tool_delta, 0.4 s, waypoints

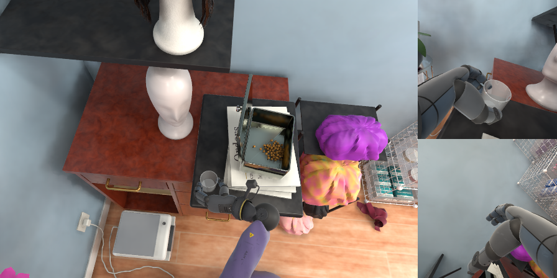R 490 478 178, -64 -1 77, 76 11 64, 83, tips 17 -11 104, 26 92 107, 7 92 107. L 22 777 229, -30 56 77, 93 0 36, 43, tips 17 -7 106, 26 -66 106, 7 -66 106. Camera 1601, 3 89 45, 100 -3 0

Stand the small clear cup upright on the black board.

R500500500 L498501502500499501502t500502500i500498500m500498500
